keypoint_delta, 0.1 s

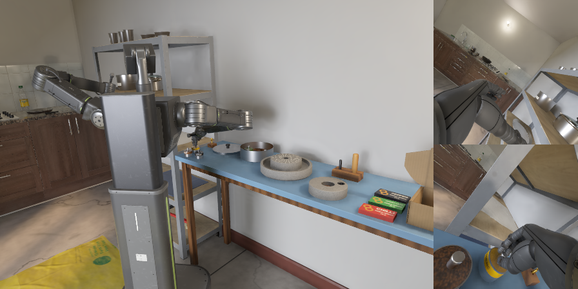R -160 506 1749, -10 95 30, -31 -31 90, 5, tips 13 31 103, 20 47 106, 5 51 105, -8 33 52, -18 33 46. L -625 133 1721, 21 15 97, 97 6 -22, 81, tips 13 10 103, 18 -89 104, 3 -89 105, -11 -90 102, -24 -88 86. Base. Camera 556, -1 28 96, 100 5 0

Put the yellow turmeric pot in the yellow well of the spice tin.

R516475493500499505504502496t501507498i499495498m500495498r500500498l500500499 L500500500 B500500500
